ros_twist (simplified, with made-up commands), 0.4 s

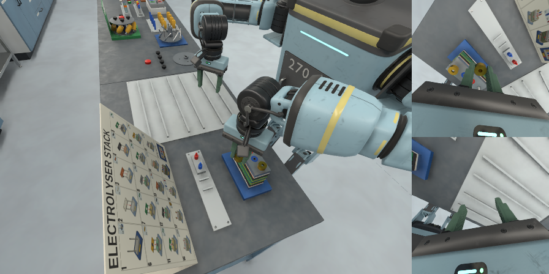R 381 -198 183, 1 1 -100, 60 -80 0, 65. L 459 120 172, 0 0 -100, 48 -88 1, 26. Base. Camera 713 333 619, -35 -54 -76, -88 48 6

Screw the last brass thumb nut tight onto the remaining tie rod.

right_twist: {linear: {x: 0.000, y: 0.000, z: 0.000}, angular: {x: 0.00, y: 0.00, z: 0.00}}
right_gripper: {position: 0.065}
left_twist: {linear: {x: -0.116, y: -0.094, z: 0.025}, angular: {x: 0.02, y: 0.01, z: 1.17}}
left_gripper: {position: 0.022}
cmd_vel: {linear: {x: 0.000, y: 0.000}, angular: {z: 0.000}}
